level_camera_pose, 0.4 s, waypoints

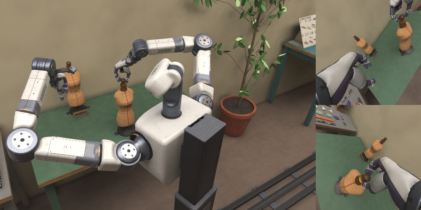R -181 743 1248, 0 100 0, -93 0 38, 28, tips 15 25 124, 24 68 125, 7 68 125, -10 40 62, -22 39 55. L -430 686 1020, 0 100 0, 10 0 -100, 41, tips 15 -19 124, 24 -75 126, 7 -75 125, -10 -41 66, -21 -39 60. Base. Camera 1889, 1 59 81, 100 -1 0
R455686562500600500407500538028t500500500i500500500m500500500r500500500l500500500 L393671505500600500510500400041t500500500i500500500m500500500r500500500l500500500 B500500500

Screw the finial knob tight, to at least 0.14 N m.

R455686562500600500411500455029r500500503l501500502 L393672505
